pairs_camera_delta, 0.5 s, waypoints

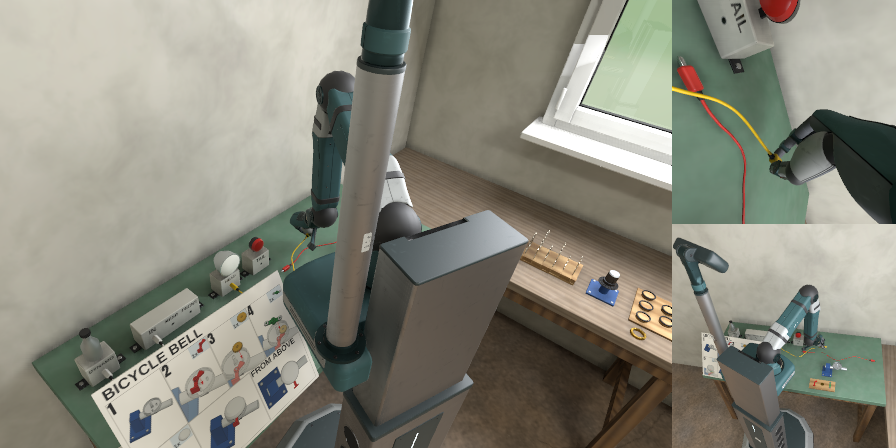R -93 28 1413, 21 42 88, -84 -39 38, 0, tips 14 36 124, 19 58 126, 7 44 69. Camera 953, 9 -79 -61

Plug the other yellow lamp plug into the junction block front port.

position x=-22 y=-30 z=-112 rotation rx=-3.6 ry=-6.7 rz=-18.3 thumb thumb_x=+3 thumb_y=+23 thumb_z=-9 index index_x=+2 index_y=-24 index_z=-11 middle middle_x=+0 middle_y=+0 middle_z=-5
